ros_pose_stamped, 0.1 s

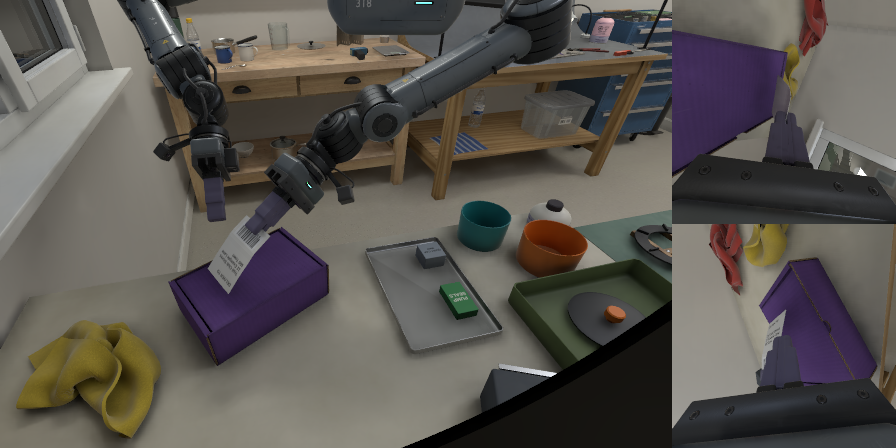R 556 -307 165, 72 20 -67, -64 -18 -75, 0. L 589 -227 167, 62 -61 -50, 36 -35 87, 0. Camera 1052 -50 533, -79 -8 -60, -9 100 -1
right_pose: {position: {x: 0.5556, y: -0.3074, z: 0.1649}, orientation: {x: -0.727, y: 0.552, z: -0.246, w: 0.326}}
right_gripper: {position: 0.0000}
left_pose: {position: {x: 0.5892, y: -0.2265, z: 0.1670}, orientation: {x: 0.799, y: 0.334, z: 0.193, w: 0.461}}
left_gripper: {position: 0.0003}

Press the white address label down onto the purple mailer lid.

right_pose: {position: {x: 0.5581, y: -0.3063, z: 0.1618}, orientation: {x: -0.727, y: 0.552, z: -0.246, w: 0.326}}
left_pose: {position: {x: 0.5896, y: -0.2260, z: 0.1619}, orientation: {x: 0.799, y: 0.334, z: 0.193, w: 0.461}}
